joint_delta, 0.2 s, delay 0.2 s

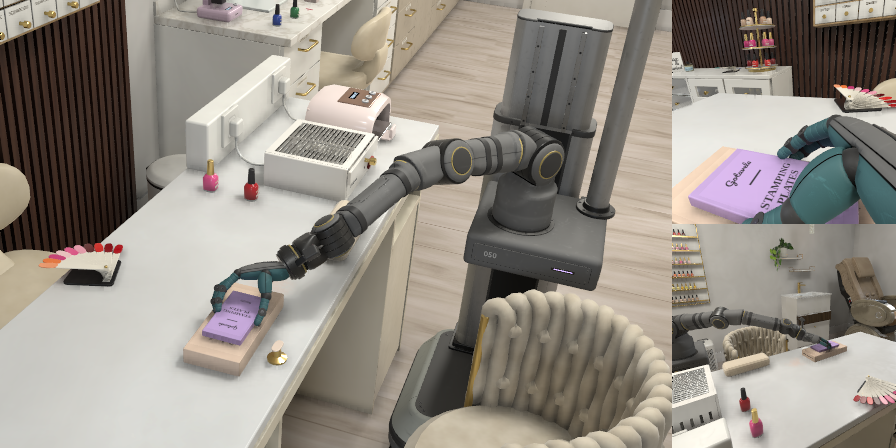R joints 40 74 27 36 93 -22 -53, 697 -410 45, 78 -5 -62, 2 -99 10, 62, tips 13 0 105, 17 72 105, 3 79 105. Torso joints 412. Camera 1766 65 906, -83 -24 -50, -32 95 7

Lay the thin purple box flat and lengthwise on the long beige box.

R500500500500500500500509t500495500i500506500m500505500
